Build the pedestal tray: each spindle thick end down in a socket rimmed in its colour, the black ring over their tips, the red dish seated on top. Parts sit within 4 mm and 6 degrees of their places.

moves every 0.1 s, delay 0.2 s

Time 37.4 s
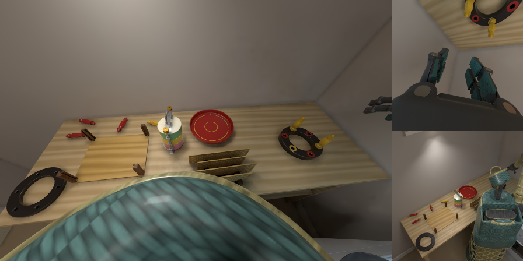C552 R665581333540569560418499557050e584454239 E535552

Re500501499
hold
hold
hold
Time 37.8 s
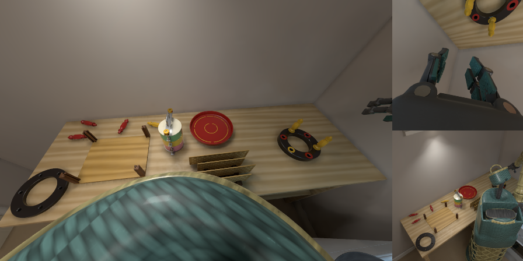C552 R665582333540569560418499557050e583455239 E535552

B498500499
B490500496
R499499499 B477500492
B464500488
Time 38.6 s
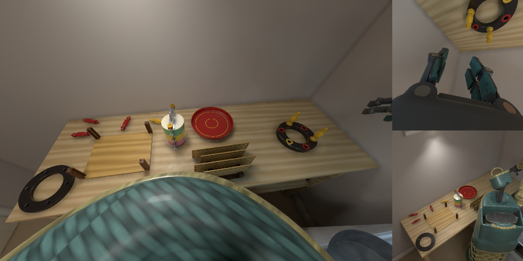C552 R665582333540569560418499557050e582455236 E535552

B440501479
B446501481
R499499501 B455501484
B465501489
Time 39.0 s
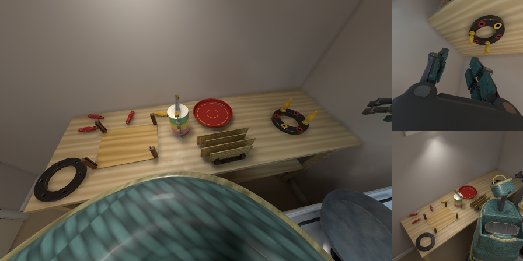C552 R665582333540569560418499557050e582455237 E535552

B479500494
B492500499
R501502503499500500500 B499500504
B500500510
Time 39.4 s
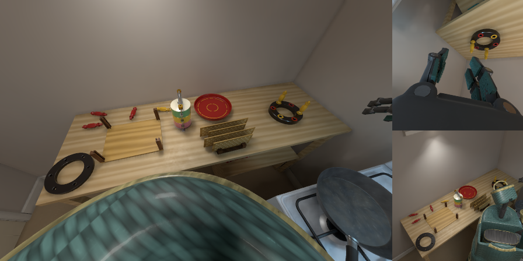C552 R665581333540569560418499557050e584455240 E535552

B500500517
B501500523
R499499501 B501500530
R500501503 B500500536
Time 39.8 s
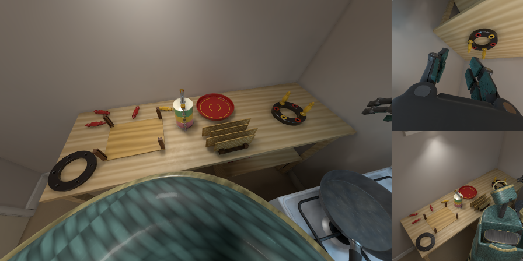C552 R665582333540569560418499557050e583455240 E535552

B500500542
R498499500 B500500547
B500500553
B500500558
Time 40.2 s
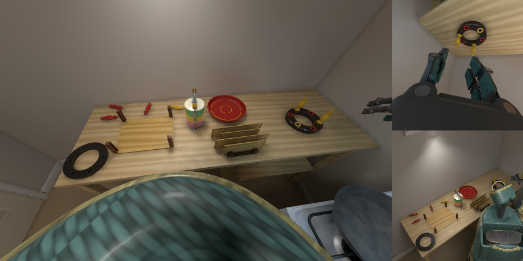C552 R664582334540569560418499557050e583455241 E535552

R500500501 B500500563
R499499501 B500500567
B500500571
B500500575
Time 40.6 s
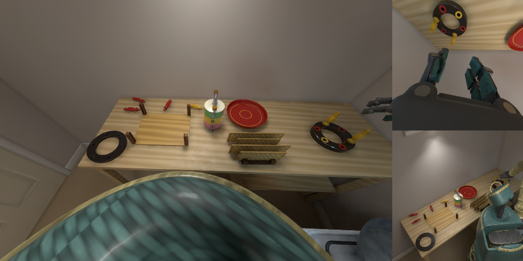C552 R664582334540570560418499557050e583455242 E535552

B500500578
B500500580
B500500582
B500500584
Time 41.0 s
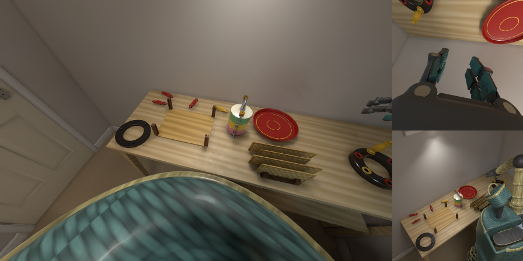C552 R664582334540570560418499557050e582455242 E535552

R499500501 B500500585
B500500585
R499499500 B500500585
B500500585
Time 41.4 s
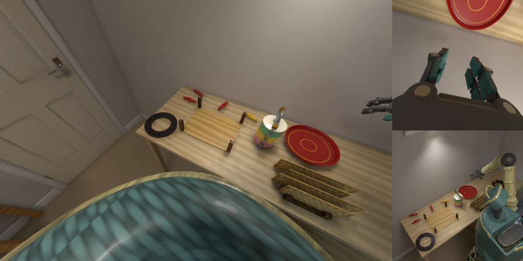C552 R664582334540570560418499557050e582455243 E535552

B500500584
B500500583
B500500581
B500500579
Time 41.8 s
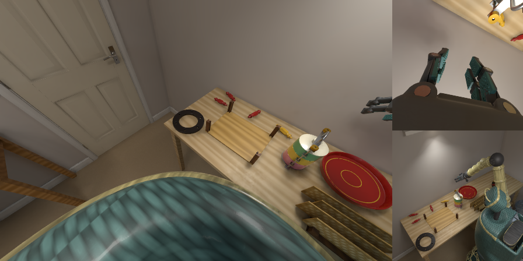C552 R664582334540570560418499557050e582455242 E535552

B500500576
B500500572
B500500568
B500500564
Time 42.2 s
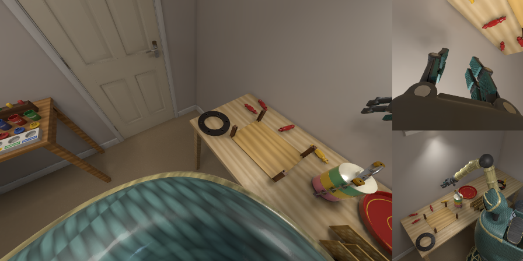C552 R664582334540570560418499557050e583455242 E535552

R500500499 B500500560
B500500555
B500500549
R500499499 B500500544
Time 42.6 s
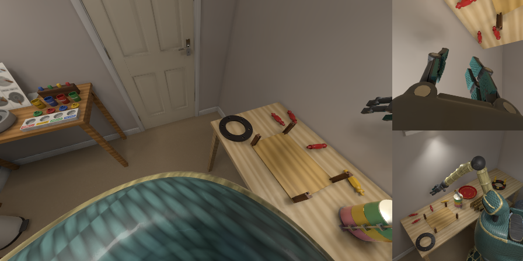C552 R664582334540570559418499557050e583455241 E535552

B500500538
B500500532
R500500499 B500500526
B500500519
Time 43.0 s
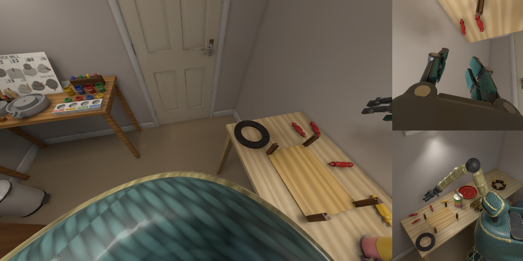C552 R665582334540570559418499557050e583455240 E535552

B500500512
R500499498 B500500506
hold
hold
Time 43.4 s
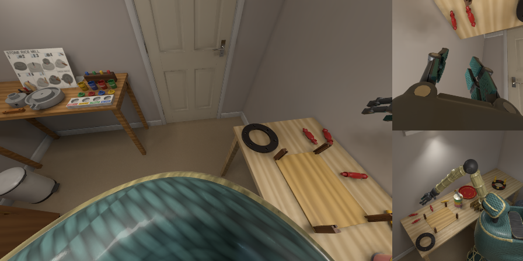C552 R665582333540570560418499557050e583455239 E535552

R500500501
hold
hold
hold
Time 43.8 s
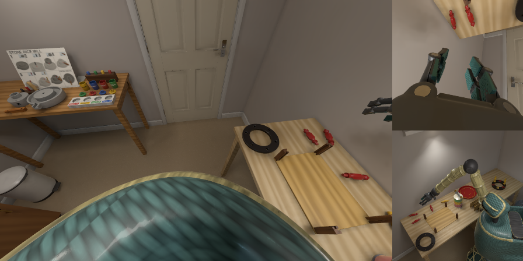C552 R665582333540569560418499557050e584455239 E535552

E496499
E477494
E446485
E412475
E387468
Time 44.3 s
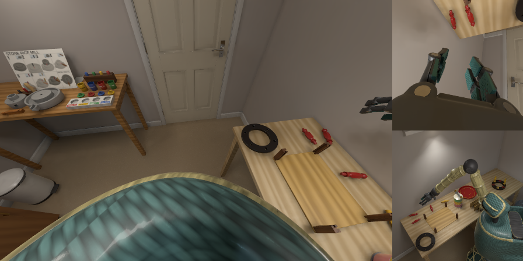C551 R660582341537569562415499553050e583456243 E532551

E378466
E388469
E414476
E449486
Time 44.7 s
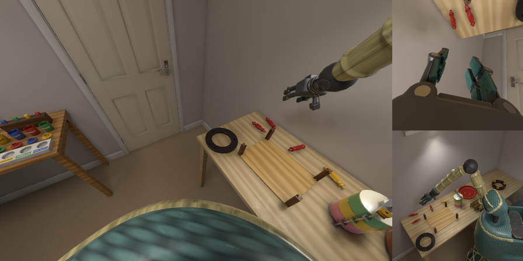C544 R593585399506569572400499509050e568458277 E506544

hold
hold
hold
hold
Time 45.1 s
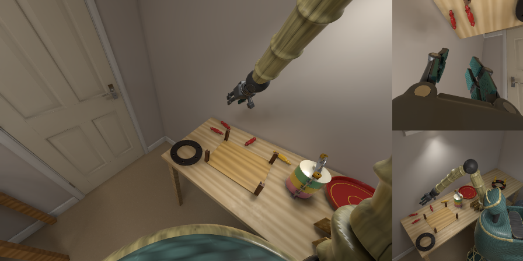C540 R551586416489569571401499486050e555460291 E492540

hold
hold
R500509509498500498492
R501519519494499496500
R501531531489498494500
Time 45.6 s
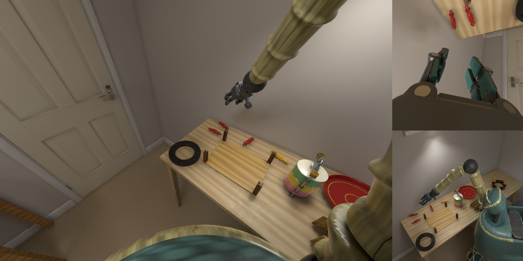C540 R550587417490570570401500486048e555461294 E492540

R504539537486498492500
R505543537483497490500
R502544534481496488500
R501545531479496488500
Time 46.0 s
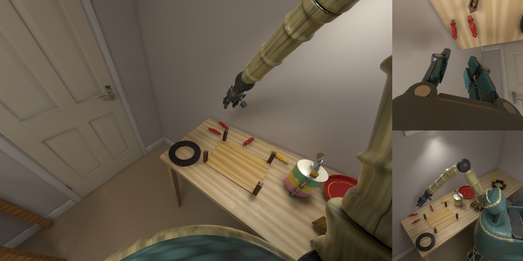C540 R551603431497584554402508481042e575475314 E492540

R501548529477495488500
R501548527477495489500
R502547525478495490500e476556551
R501546525479495491500e461556548
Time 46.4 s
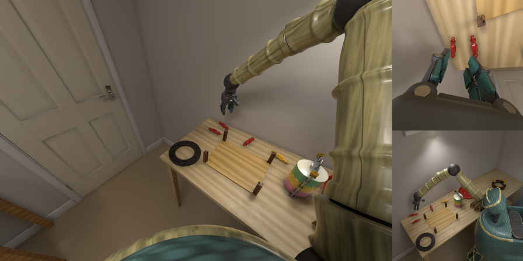C540 R552624445510597523406517470042e581500339 E492540

R500545525480495491500e451560545
R499544526482496492500e456566539
R500541526485497494500e463570534
R502532523489498496500e473562524
